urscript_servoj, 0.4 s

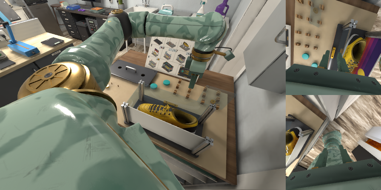R joints 121 37 -82 136 158 -112 147, 262 -122 1186, -1 0 -100, -17 -99 1, 38. L joints 101 53 -91 107 128 -105 27, 466 243 1080, 4 -8 -100, -86 -51 1, 26. Torso joints 376. Base. Head 57 49. Camera 95 65 1409, 35 55 -76, 84 -54 0
servoj([2.1033, 0.6519, -1.4279, 2.3767, 2.7491, -1.9472, 2.5586]) # right
rq_move(167) # right
servoj([1.7575, 0.9270, -1.5945, 1.8597, 2.2328, -1.8340, 0.4795]) # left
rq_move(195) # left
set_torso([0.376])
set_base([0.000, 0.000, 0.0000])
set_head([0.9989, 0.8615])

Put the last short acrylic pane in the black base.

servoj([2.1027, 0.6526, -1.4276, 2.3754, 2.7487, -1.9475, 2.5575]) # right
servoj([1.6606, 0.7102, -1.5100, 1.4797, 2.1514, -1.7309, 0.2587]) # left
set_base([0.000, 0.000, 0.0001])
set_head([0.9968, 0.8608])
